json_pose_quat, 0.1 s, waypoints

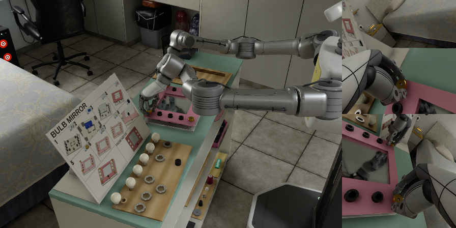R 780 -83 880, -1 -1 -100, 43 90 -2, 18, tips 16 36 134, 26 68 136, 7 72 135, -11 43 66. L 769 147 879, 0 1 -100, -64 -77 -1, 18, tips 16 -36 134, 26 -71 135, 7 -68 135, -11 -44 68. Base. Camera 243 1254 1740, 29 -76 -59, -93 -36 -1
{"right": {"position": [0.780, -0.083, 0.880], "rotation": [0.001, -0.223, -0.975, 0.008], "gripper": 0.018, "thumb": [0.016, 0.036, 0.134], "index": [0.026, 0.068, 0.136], "middle": [0.007, 0.072, 0.135], "ring": [-0.011, 0.043, 0.066]}, "left": {"position": [0.769, 0.147, 0.879], "rotation": [0.005, -0.941, 0.339, 0.002], "gripper": 0.018, "thumb": [0.016, -0.036, 0.134], "index": [0.026, -0.071, 0.135], "middle": [0.007, -0.068, 0.135], "ring": [-0.011, -0.044, 0.068]}, "base": [0.000, 0.000, 0.000]}

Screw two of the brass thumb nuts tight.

{"right": {"position": [0.778, -0.082, 0.880], "rotation": [-0.002, -0.547, -0.837, 0.005], "gripper": 0.003, "thumb": [0.017, 0.052, 0.129], "index": [0.024, 0.059, 0.133], "middle": [0.007, 0.063, 0.132], "ring": [-0.011, 0.044, 0.063]}, "left": {"position": [0.768, 0.147, 0.879], "rotation": [-0.002, -0.768, 0.641, 0.000], "gripper": 0.003, "thumb": [0.017, -0.050, 0.129], "index": [0.025, -0.063, 0.132], "middle": [0.007, -0.062, 0.132], "ring": [-0.011, -0.044, 0.064]}, "base": [0.000, 0.001, -0.001]}
